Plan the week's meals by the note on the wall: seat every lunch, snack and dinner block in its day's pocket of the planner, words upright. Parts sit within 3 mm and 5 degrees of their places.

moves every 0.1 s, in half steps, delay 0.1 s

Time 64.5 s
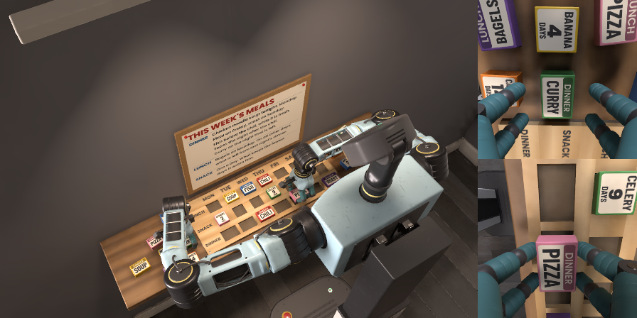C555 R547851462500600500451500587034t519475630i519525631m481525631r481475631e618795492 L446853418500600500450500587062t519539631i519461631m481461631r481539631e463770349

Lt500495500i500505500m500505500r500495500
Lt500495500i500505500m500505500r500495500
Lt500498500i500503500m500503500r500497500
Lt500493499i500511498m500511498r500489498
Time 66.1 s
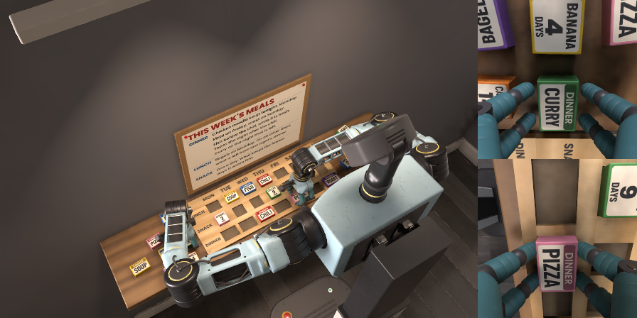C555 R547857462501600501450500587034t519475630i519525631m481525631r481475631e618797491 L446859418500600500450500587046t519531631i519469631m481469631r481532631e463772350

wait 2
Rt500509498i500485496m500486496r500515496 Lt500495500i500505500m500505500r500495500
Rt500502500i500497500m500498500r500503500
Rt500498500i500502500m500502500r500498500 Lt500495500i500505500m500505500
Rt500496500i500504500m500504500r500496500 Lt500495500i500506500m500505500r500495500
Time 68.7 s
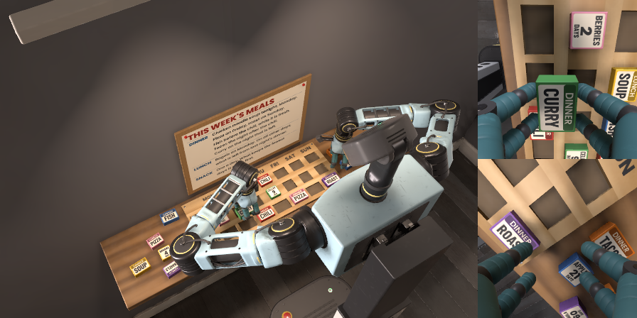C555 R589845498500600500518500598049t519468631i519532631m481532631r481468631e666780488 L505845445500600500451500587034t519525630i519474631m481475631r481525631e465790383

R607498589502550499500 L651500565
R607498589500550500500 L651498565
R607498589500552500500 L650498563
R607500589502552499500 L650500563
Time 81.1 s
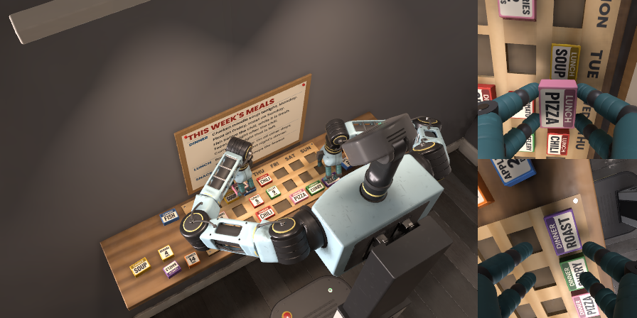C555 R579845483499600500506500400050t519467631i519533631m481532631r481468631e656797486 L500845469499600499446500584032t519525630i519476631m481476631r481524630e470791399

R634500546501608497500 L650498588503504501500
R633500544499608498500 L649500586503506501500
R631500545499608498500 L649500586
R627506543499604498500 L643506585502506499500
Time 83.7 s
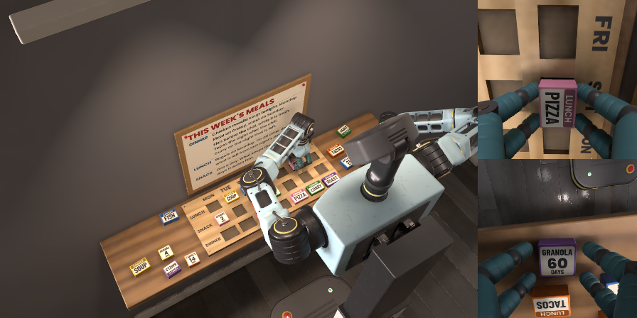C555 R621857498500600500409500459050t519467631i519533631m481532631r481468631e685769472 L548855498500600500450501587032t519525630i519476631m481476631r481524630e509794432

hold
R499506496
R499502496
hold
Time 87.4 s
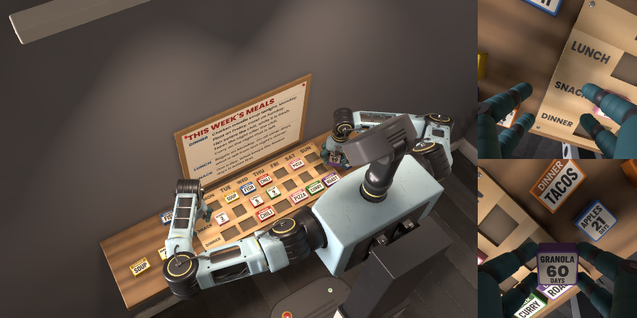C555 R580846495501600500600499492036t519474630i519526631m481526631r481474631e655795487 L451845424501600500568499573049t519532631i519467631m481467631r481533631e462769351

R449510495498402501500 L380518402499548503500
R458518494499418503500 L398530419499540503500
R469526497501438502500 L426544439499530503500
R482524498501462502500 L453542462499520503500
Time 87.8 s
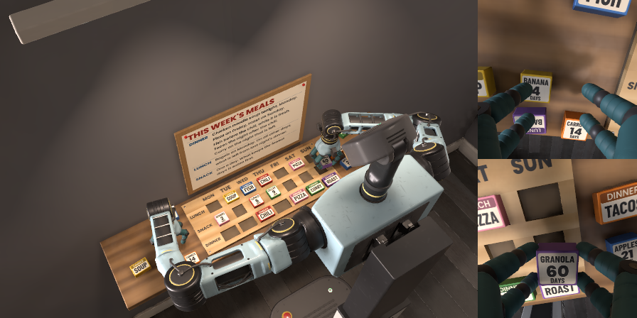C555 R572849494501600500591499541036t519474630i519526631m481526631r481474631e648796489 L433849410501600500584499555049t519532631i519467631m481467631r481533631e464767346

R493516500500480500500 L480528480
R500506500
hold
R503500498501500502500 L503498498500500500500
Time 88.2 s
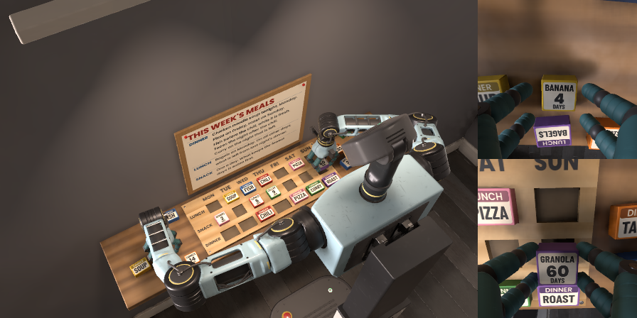C555 R570851494501600500587499549036t519474630i519526631m481526631r481474631e646797490 L430853408500600500586500551049t519532631i519467631m481467631r481533631e464767346

hold
L502498499
L503500501
R503508498498500501500 L502506503500502500500
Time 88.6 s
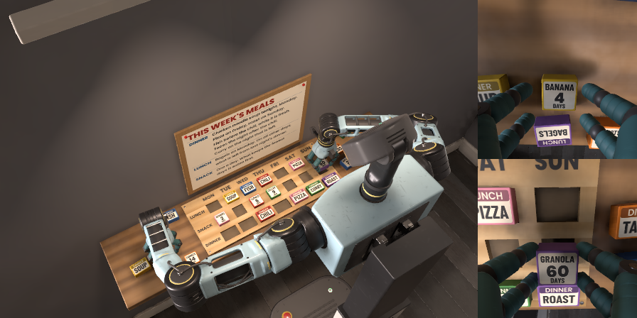C555 R570851494501600501587499549036t519474630i519526631m481526631r481474631e647797489 L430853407500600500586500551049t519532631i519467631m481467631r481533631e464767346

R507518496 L504512507
R507526496498498501500 L503518505
R506526498 L504520502
R503522498 L503522501
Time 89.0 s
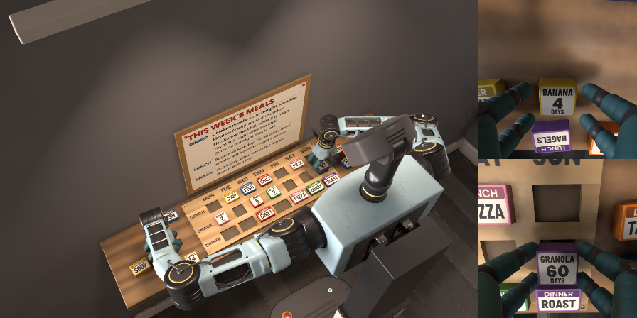C555 R571855493501600500587500550036t519474630i519526631m481526631r481474631e647798489 L430856408501600500587500550049t519532631i519467631m481467631r481533631e464769347

R502516499 L503520501
R502510499
hold
L503500498
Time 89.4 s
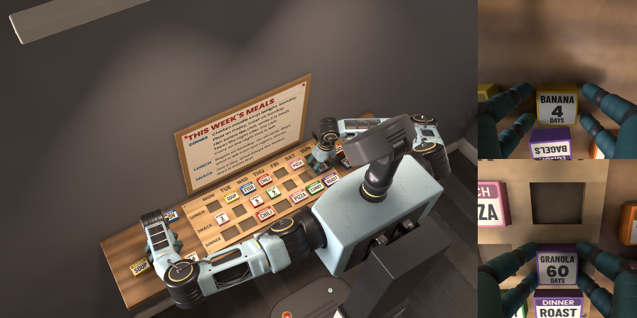C555 R571857493500600500587500550036t519474630i519526631m481526631r481474631e647798488 L430859409501600500587499550049t519532631i519467631m481467631r481533631e463770348

hold
hold
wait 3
R506500501 L504498502
hold
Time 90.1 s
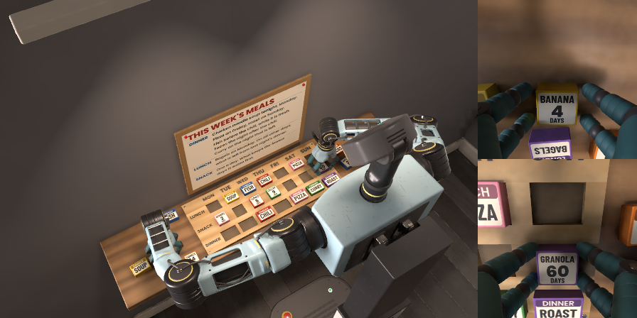C555 R571857493500600500587500550036t519474630i519526631m481526631r481474631e647798488 L430859408500600500587500550049t519532631i519467631m481467631r481533631e463770348

hold
R504500499
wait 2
Rt500507498i500488497m500488497r500513497 Lt500495500i500505500m500505500r500495500
Rt500501500i500501500m500501500r500501500
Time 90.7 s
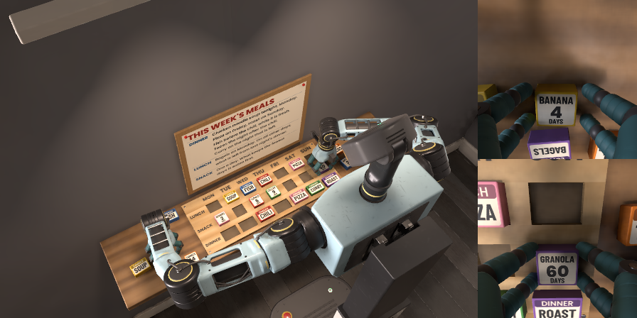C555 R571857493500600500587500550037t519474630i519526631m481526631r481474631e648798488 L430859409501600500587499550047t519531631i519468631m481468631r481532631e463770348

Rt500498500i500502500m500502500r500498500 Li500505500m500505500
Rt500497500i500503500m500503500r500497500 Lt500496500i500505500m500505500r500496500
Lt500496500i500505500m500505500r500496500
Lt500501500i500501500m500501500r500500501
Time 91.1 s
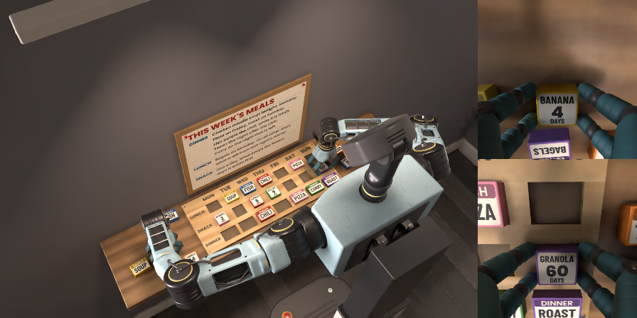C555 R571857493500600500587500550042t519471630i519529631m481529631r481471631e648798488 L430859409500600500587500550039t519527631i519472631m481472631r481528631e463770348

Lt500495499i500510498m500510498r500491499
Ri500501500 Lt500488497i500519494m500519494r500481495
Lt500483495i500525491m500525491r500475491
Ri500501500
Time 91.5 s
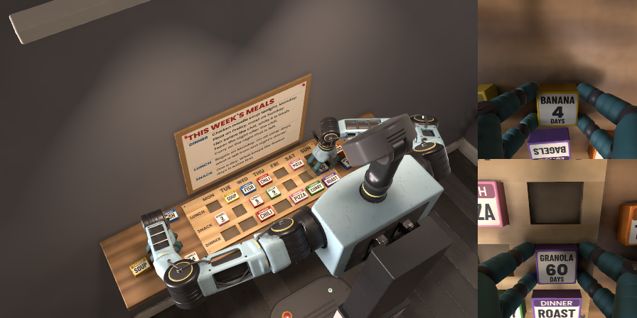C555 R571857494500600500587500550043t519470630i519530631m481530631r481471631e648798488 L430859409501600500587500550036t519526631i519474631m481474631r481527631e463770348

R502490499 L504486499
R502472499 L504468499
R509454503500506500500 L512448504
R522446507500518500500m500501500r500499500 L526436514
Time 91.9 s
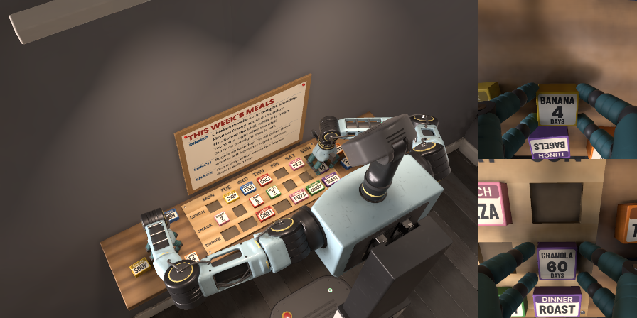C555 R571853494500600500587500549044t519470630i519530631m481530631r481470631e648797489 L431855409500600500587500550036t519526630i519474631m481474631r481526631e464768347

R542452516500540500500 L555438533500502500500
R567464528500564500500t500499500 L590448556
R586476539500584500500 L618464573
R598488543500594500500 L634480582
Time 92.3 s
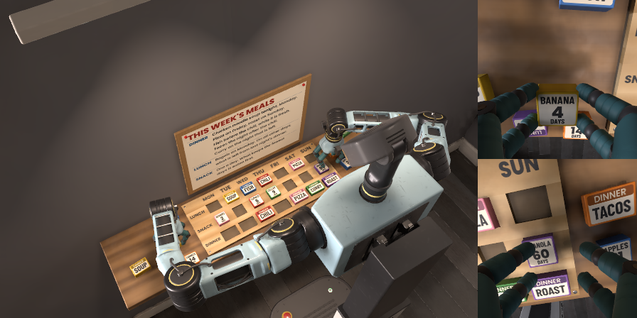C555 R580847497500600500598500521045t519470630i519530631m481530631r481470631e657793488 L443846417500600500587500549036t519526630i519474631m481474631r481526631e464767347

R602496545500600500500 L641492586
R602498545500602500500 L641498586500500500500e483542572
R602500545499602498500 L642500588e483544583
R602502545499602498500 L640500587
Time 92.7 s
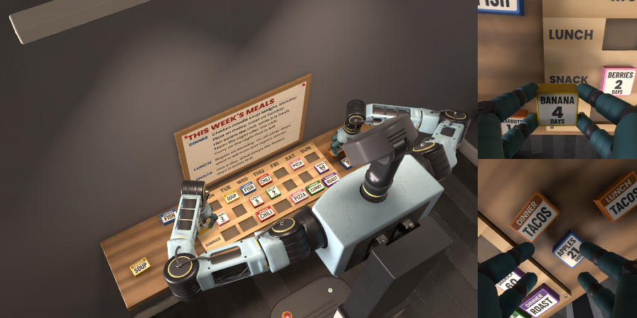C555 R597846505499600500593501463045t519469630i519530631m481530631r481470631e670786483 L466845431500600500587501549036t519526630i519474631m481474631r481526631e461773357

R598506543499600498500 L636504585
R594514541500594500500 L630512580
R580524533502578499500 L609520567
R560534525502558499500 L583528548
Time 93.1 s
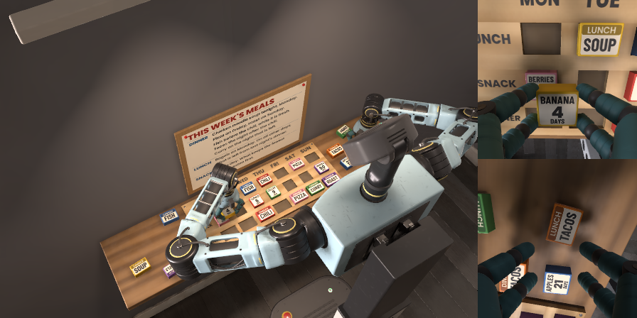C555 R612848512499600499560500420045t519469630i519530631m481530631r481470631e679777477 L487847445499600500587501549036t519526630i519474631m481474631r481526631e461782374

R536532514502536499500 L550526529
R518522505500518500500 L525516512
hold
hold
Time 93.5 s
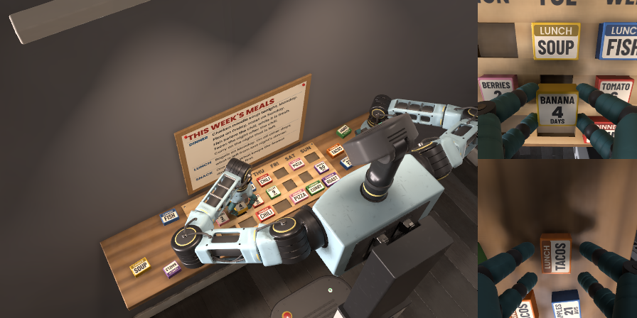C555 R617853515499600500547500412045t519469630i519530631m481530631r481470631e680776476 L494851449500600500587500549036t519526630i519474631m481474631r481526631e462786380

L501500497
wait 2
R499498498
L498500497
hold
L498500497
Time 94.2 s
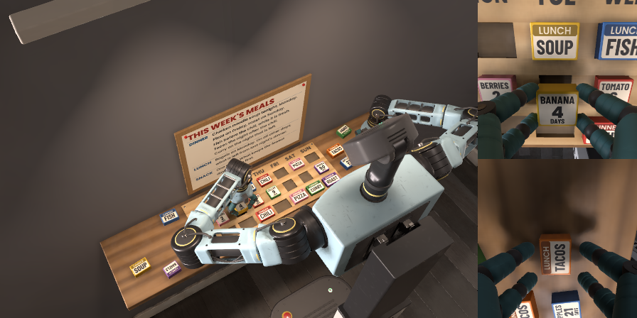C555 R617853515499600500547500412045t519469630i519530631m481530631r481470631e680777476 L494851449500600500587500549036t519526630i519474631m481474631r481526631e462786379

hold
hold
R499508498 L497510499
R496516498501502497500 L494522502499502498500
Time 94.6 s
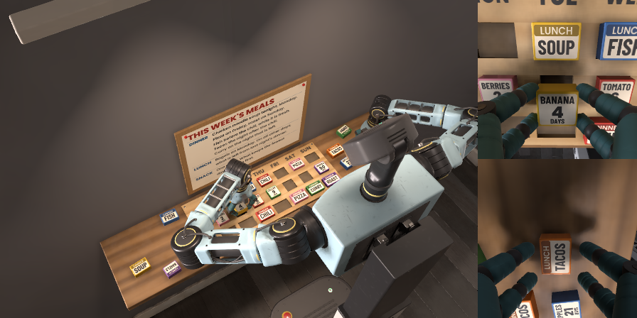C555 R617853515499600500547500412045t519469630i519530631m481530631r481470631e680777476 L493851449500600500587500549036t519526630i519474631m481474631r481526631e462786379

R494522499 L494528502
R497524499 L497526499
R499524498 L499522498
R501520497 L501516497
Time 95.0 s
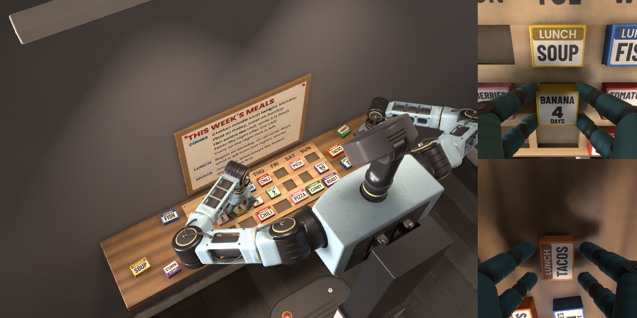C555 R616857515500600500546499411045t519469630i519530631m481530631r481470631e679780477 L493856449501600499588500548036t519526630i519474631m481474631r481526631e463787380

R501514497 L501510497
hold
hold
hold
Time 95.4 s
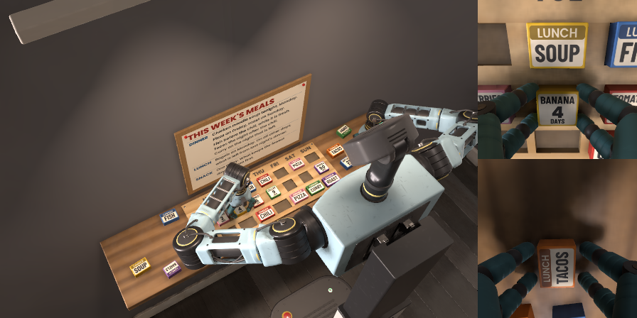C555 R616859515500600500546500411045t519469630i519530631m481530631r481470631e678780477 L493857449500600499588500548036t519526630i519474631m481474631r481526631e463788380

hold
hold
hold
R498496497
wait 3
Rt500504500i500495500m500495500r500505500 Lt500489497i500518495m500518495r500482494
Lt500496500i500506499m500506499r500494499
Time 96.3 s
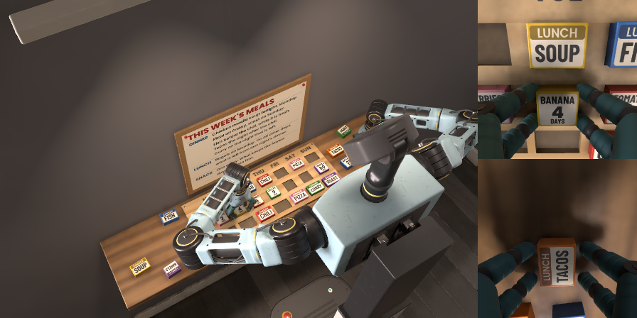C555 R616859515500600500546500411043t519470630i519529631m481530631r481470631e678780477 L493857449500600499588500548036t519526630i519474631m481474631r481527631e463788380

Rt500504500 Lt500501500i500499500m500499500r500501500
Rt500504500i500496500m500495500r500505500 Lt500503500i500497500m500497500r500503500
Rt500504500i500496500r500505500 Lt500505500i500495500m500495500r500504500
Rt500501500i500496499m500496499r500504499 Lt500512500i500486500m500486500r500512500
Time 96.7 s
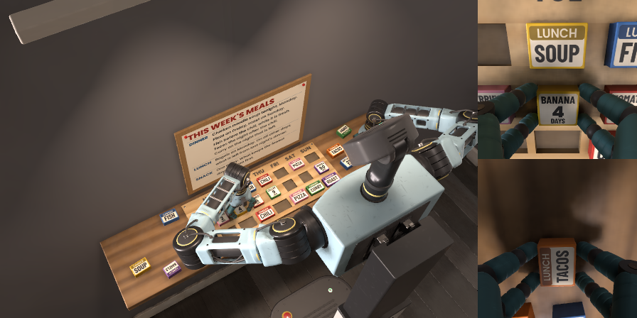C555 R616859515500600500546500411036t519474631i519526631m481526631r481475631e678780477 L493857449500600500588500548042t519530631i519472631m481472631r481530631e463788380

Rt500507498i500487496m500486496r500513496 Lt500512500i500484500m500485500r500513500
Rt500513496i500478492m500477492r500522492 Li500485500m500486499r500509500
Rt500515495i500476491m500476491r500524491 Lt500502500i500489500m500490499r500503500
Lm500498500
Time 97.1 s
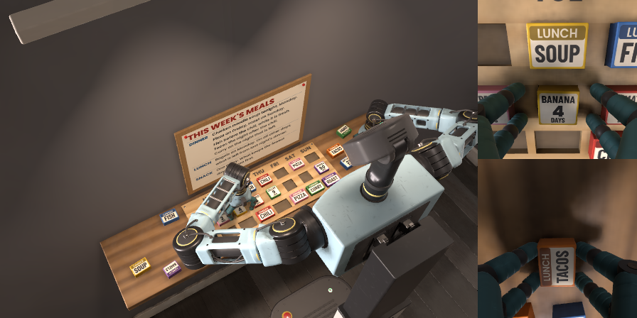C555 R616859515500600500546500411033t519475630i519524630m481524631r481476631e678780477 L493857449501600499588500548067t519541631i519458631m481458631r481541631e463788380

R499496498i500477492 L499498498r500499500
R498480497 L498482497t500499500i500497500m500501500
R495460496 L495462496t500497500i500503500m500505500r500496500
R484442491 L482448488t500493500i500511500m500511500r500490499
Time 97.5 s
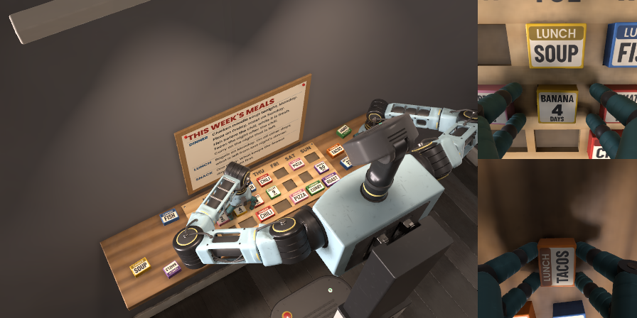C555 R616856515500600500546500411032t519476630i519524630m481524631r481476631e679779477 L493855449501600500588500548067t519540631i519456631m481458631r481539631e463787380

R467434486500498500500 L466444474500498500500t500490499i500517499m500515499r500486498
R434442477 L433454453t500502500i500501500m500499500r500503500
R401454467 L404464434500496500500
R377472459500498500500e419566544 L379480419499496498500
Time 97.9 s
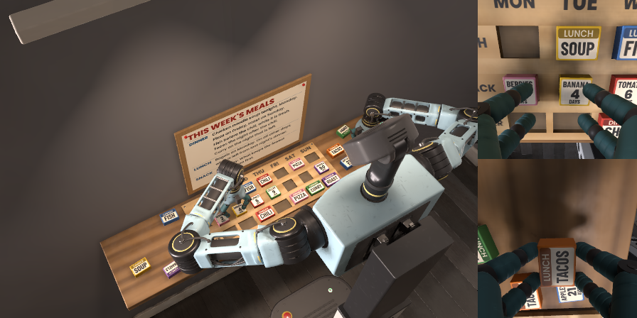C555 R607847512500600500547500412032t519476630i519524630m481524631r481476631e676782480 L484847443500600500587500549057t519537631i519464631m481464631r481535631e461781371

R366486457e403570545 L369492414500494500500
R365494455500498500500 L365498412500494500500
R365498455 L366500411
R365498455 L366500411500496500500
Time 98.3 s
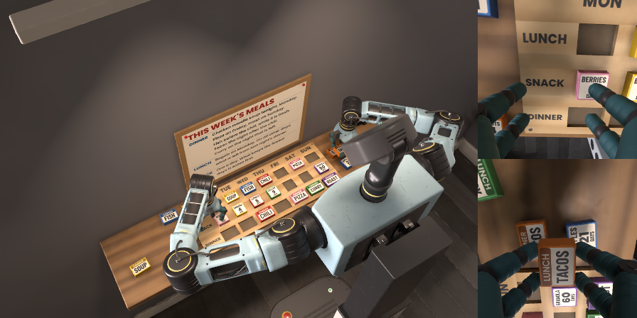C555 R584845505501600500547499412032t519476630i519524630m481524631r481476631e659793487 L461846429501600500585499552062t519539631i519461631m481461631r481539631e461772355

R365498455501498502500 L365498409500494500500
R365498455 L365498409
R365498455501496502500 L366500411499494503500
R366500454 L366500411
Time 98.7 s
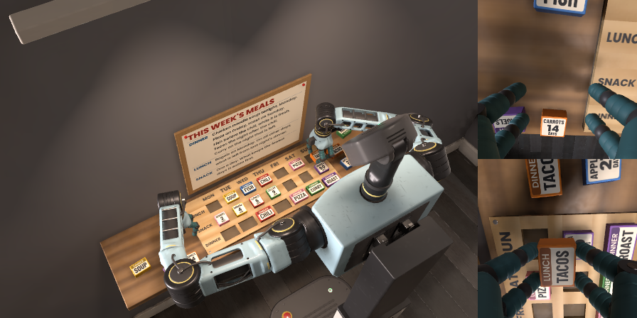C555 R561845498501600500548499412032t519476630i519524630m481524631r481476631e637800490 L439846415502600500584498554062t519539631i519461631m481461631r481539631e464767346

R367502456 L369504412499494503500
R374508459 L377512416
R385514461501498502500 L390522424499496503500
R412524469 L415534441499496503500
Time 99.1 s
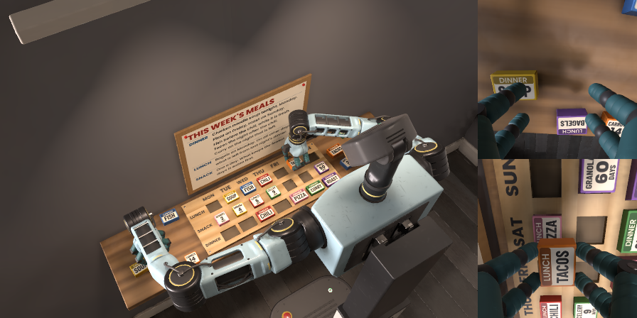C555 R540846491501600500549499413032t519476630i519524630m481524631r481476631e615801488 L417848401502600500583498556062t519539631i519461631m481461631r481539631e464767346

R441528479 L442540459
R472524490 L470530477
R491514497
L501504497
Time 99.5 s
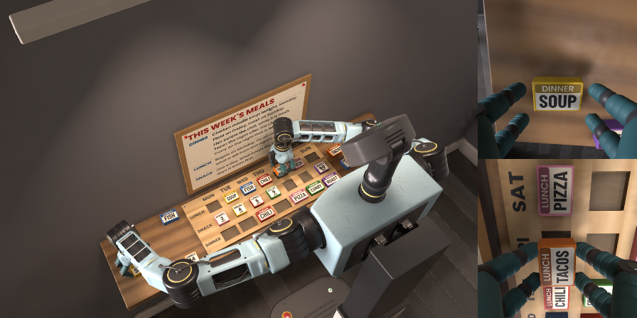C555 R532850488501600500550500413032t519476630i519524630m481524631r481476631e608801486 L409853396501600500582499558062t519539631i519461631m481461631r481539631e463770349

hold
hold
hold
hold
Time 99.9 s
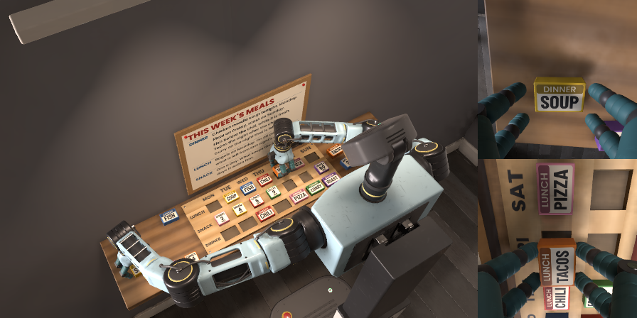C555 R532850488501600500550500413032t519476630i519524630m481524631r481476631e608801486 L409854395501600500582499558062t519539631i519461631m481461631r481539631e463770349

hold
R506498501 L507496503
hold
R504500499
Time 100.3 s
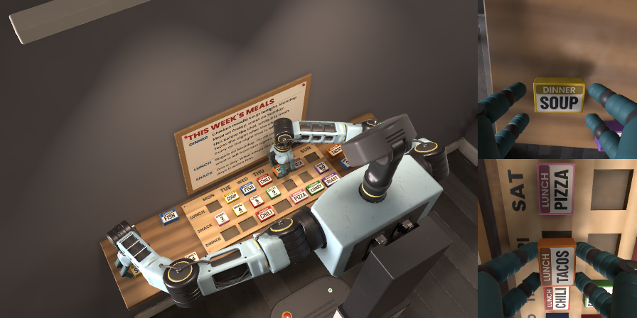C555 R532850489500600500550500413032t519476630i519524630m481524631r481476631e608801486 L409853396501600500582499558062t519539631i519461631m481461631r481539631e463770349

hold
hold
R504512499498500501500 L504506499t500502500i500498500m500498500r500502500
R506522501498502501500 L506512498501502502500
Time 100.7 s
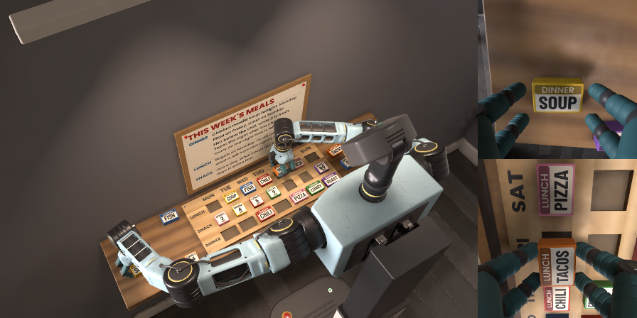C555 R532851489500600500550500413032t519476630i519524630m481524631r481476631e609801486 L409854396501600500582499558063t519540631i519460631m481461631r481540631e463770349

R506530501 L506518498
R504526502 L504520499
R503522501 L504520499
R502516499 L503518501
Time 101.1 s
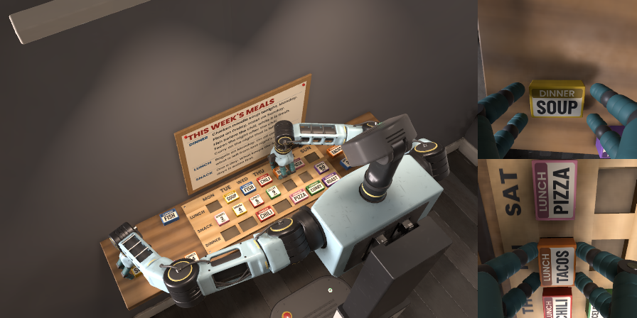C555 R532856489500600499549499413032t519476630i519524630m481524631r481476631e609802485 L410857396500600500582500557066t519541631i519459631m481459631r481541631e463771350

L503512501
R503504498
L503500498
hold
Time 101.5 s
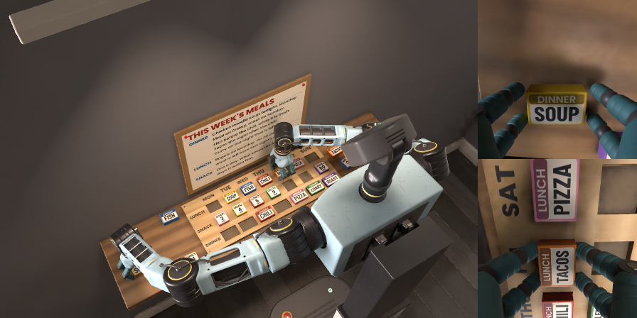C555 R532857489500600500549500413032t519476630i519524630m481524631r481476631e609803484 L410859396500600500582500557066t519541631i519459631m481459631r481541631e463772350

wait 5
Rt500507499i500488497m500488497r500512497 Lt500495500i500505500m500506500r500495500
Rt500501500i500501500m500501500r500501500
Rt500498500i500502500m500502500r500498500 Lt500495500i500505500r500495500
Rt500496500i500504500m500504500r500496500 Lt500495500i500505500m500505500r500495500
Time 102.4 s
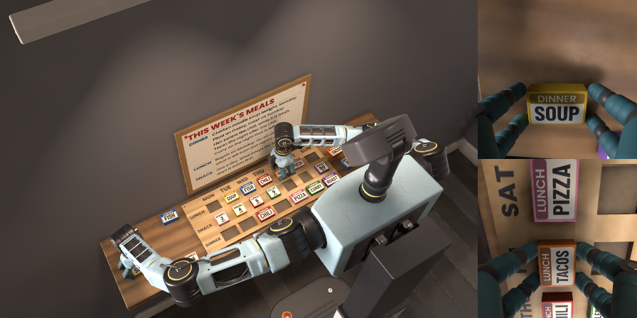C555 R532857489500600500549500413035t519475630i519525631m481526631r481475631e609803484 L410859396500600500582500557059t519537631i519462631m481463631r481538631e463772350

Rt500494500i500506500m500506500r500493500 Lt500497500
Rt500494500m500506500r500492500 Lt500491499i500514498m500514498r500486498
Rt500497500m500504500r500492500 Lt500485497i500524495m500524495r500477495
Rr500493500 L502498499t500483497i500527494m500527494r500474494
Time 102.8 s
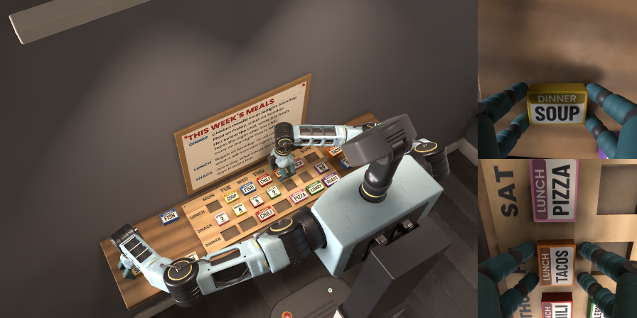C555 R532857489500600500549500413046t519468630i519531631m481531631r481469630e609803484 L410859396500600500582500557055t519535631i519464631m481464631r481536631e463772350

R503490501t500500501r500495501 L502486499
R503470501 L503468498
R510454501r500501500 L513448501
R524446503500498500500r500503500 L527436508
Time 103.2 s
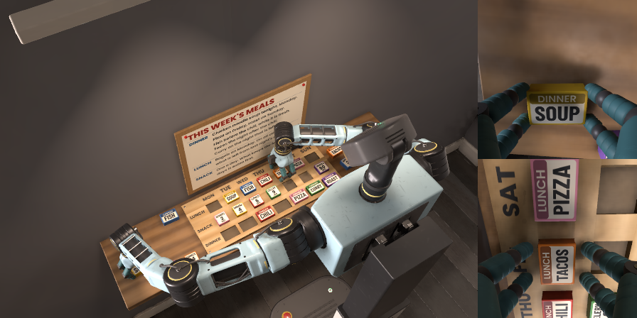C555 R532855489500600499549500413048t519468631i519532631m481532631r481464631e609802485 L410856396500600500582500557054t519535631i519464631m481465631r481535631e463770349

R549450508 L558436522
R579460515500496500500 L591446536500502500500
R604474520500496500500 L620464547500504500500
R619486520499494498500r500501500 L636480553499506498500
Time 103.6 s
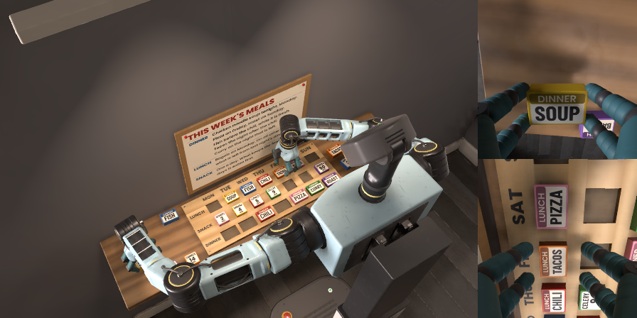C555 R540847490500600500550500414048t519468631i519532631m481532631r481466631e620801489 L419847400499600500583500556054t519535631i519464631m481465631r481535631e465764343

R623494522499494498500e613500507 L643490556
R624500521499494498500 L644496558501504497500
R624500521499494498500 L644500558501504497500
R625500522499494498500 L644500558501506497500
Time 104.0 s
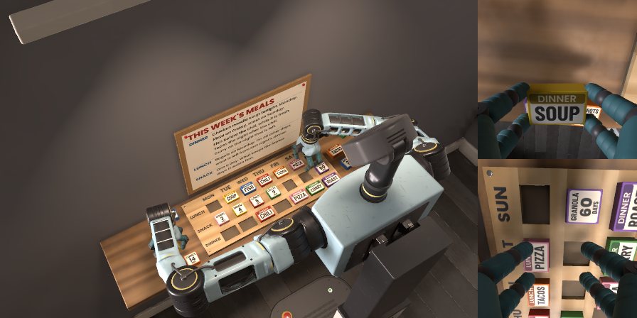C555 R560846494499600500553500415048t519468631i519532631m481532631r481467631e639800490 L442845409499600500584501554054t519535631i519464631m481465631r481535631e466763341

R627500521499494498500 L647500558
R627502521499494498500 L647502558500506500500
R623508519499494498500 L642506555
R614516520499494498500 L632512551502504499500e480544561
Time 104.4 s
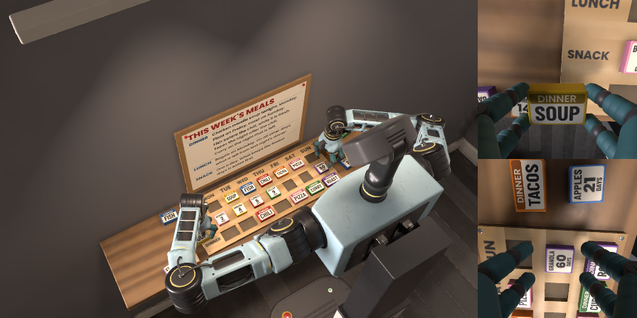C555 R580846498499600500556500417048t519468631i519532631m481532631r481467631e659794486 L466846419499600500586501552054t519535631i519465631m481465631r481535631e464768347

R598526517 L611518544501504497500e483542562
R573536512 L581526532
R545534506502498499500 L551526519
R523522502 L526518507
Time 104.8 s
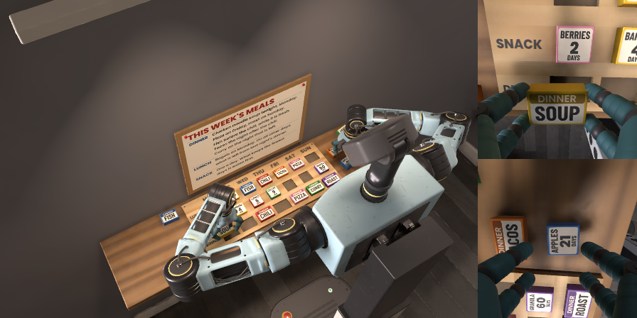C555 R596851500500600499558499418048t519468631i519532631m481532631r481467631e670788482 L483849426500600500587500550054t519535631i519465631m481465631r481535631e461775356

hold
R503502498500500500500
hold
hold
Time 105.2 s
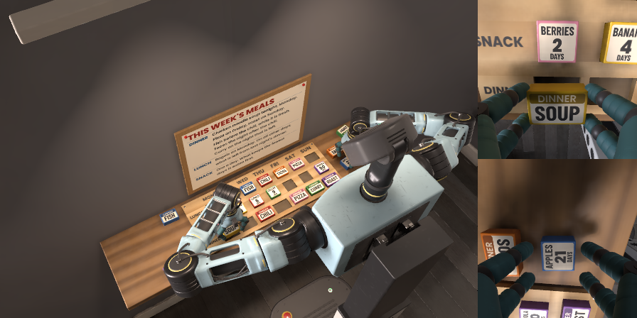C555 R597853501500600500558500419048t519468631i519532631m481532631r481467631e671787481 L485851426500600500587500550054t519535631i519465631m481465631r481535631e461775357

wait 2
R499498498 L499500498
hold
L499500498
R501500497
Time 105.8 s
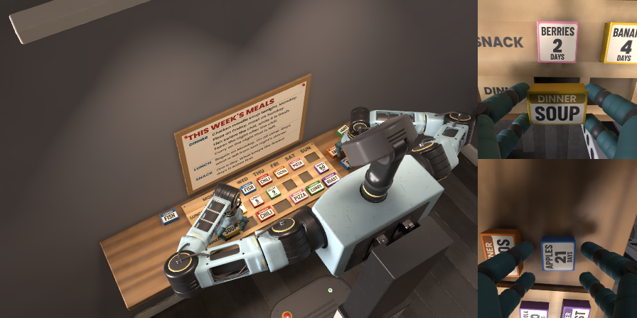C555 R597853501500600500558500419048t519468631i519532631m481532631r481467631e671787481 L485851426500600500587500550054t519535631i519465631m481465631r481535631e461775357

R501500497
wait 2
R501508497 L502510499500502500500
R501518494 L502520499500504500500
R501526494 L502526499
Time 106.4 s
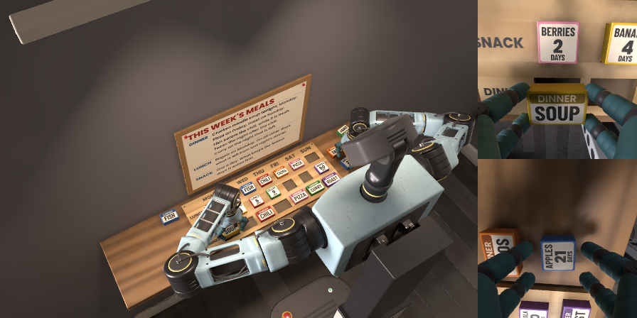C555 R597854500500600500558500419048t519468631i519532631m481532631r481467631e671788481 L485852427500600500587500549054t519535631i519465631m481465631r481535631e461776357

R501526497 L501526497
R502524499 L501522497
R502522499 L502516499
L502510499
